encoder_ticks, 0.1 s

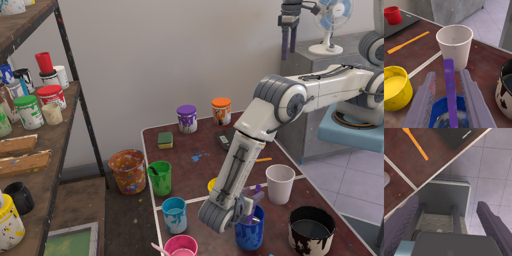R joints -27 -1 115 0 66 27, 556 -46 1102, 0 0 -100, 0 -100 0, 80. L joints 66 72 76 21 94 12, 487 433 837, 0 -90 -44, -100 0 -1, 32. Torso joints 704. Camera 209 1105 1478, 50 -71 -50, -84 -53 -9
1744,2035,3362,2048,2795,2352,80,2800,2868,2907,2293,3115,2184,32,704

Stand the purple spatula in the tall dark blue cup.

1744,2035,3362,2048,2795,2352,80,2817,2864,2813,2283,3211,2211,72,704
